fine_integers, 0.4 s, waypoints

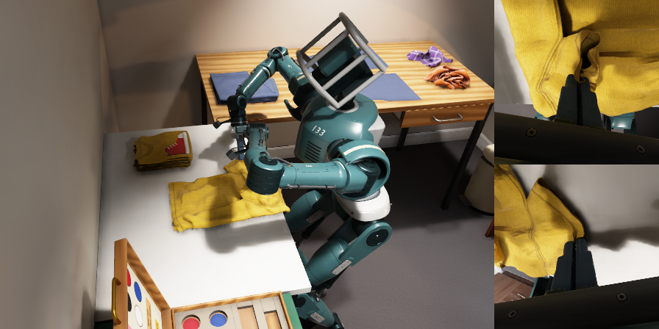R 290 -231 22, 1 55 -84, 0 -84 -55, 2. L 294 -4 75, 0 7 -100, -27 -96 -7, 2. Base. Camera 617 1120 1100, -20 -76 -63, -97 22 4
29035,-23053,2242,-25594,-30,-122,185,29351,-357,7464,-30434,4165,162,246,0,0,0

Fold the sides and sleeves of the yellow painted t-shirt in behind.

29036,-23145,2274,-25578,-27,-126,113,28904,-2306,7964,-28981,7931,652,145,-63,-1,0
